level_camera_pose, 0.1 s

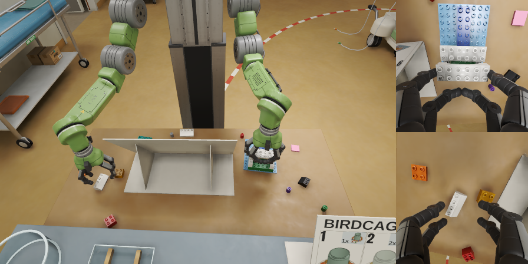R -424 748 498, 0 100 0, 96 0 28, 62, tips 19 -39 146, 18 39 147, -18 39 147, -18 -38 147. L 187 708 518, 0 100 0, 98 0 -18, 89, tips 18 53 146, 18 -51 146, -18 -6 139, -18 7 139. Base. Camera 802, -5 73 68, 100 7 0
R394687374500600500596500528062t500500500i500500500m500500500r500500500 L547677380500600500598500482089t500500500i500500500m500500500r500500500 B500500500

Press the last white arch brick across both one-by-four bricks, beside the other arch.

L547677380500600500598500482074t500466496i500547490m500503498r500496498
